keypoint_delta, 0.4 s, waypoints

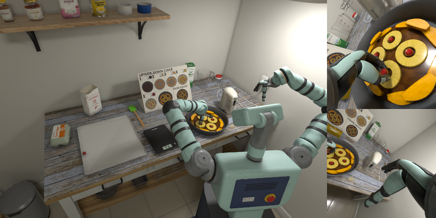R 579 622 939, 0 100 0, -9 0 100, 81, tips 13 -10 103, 18 89 104, 3 90 105. L 299 934 1033, -4 99 -12, -33 -13 -93, 15, tips 13 -26 105, 20 -52 105, 5 -53 105. Base. Camera 964, 2 62 78, 100 -4 0

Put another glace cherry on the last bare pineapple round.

R500500500 L500501500501500505498498497t500501499i501498499m500497499 B500500500
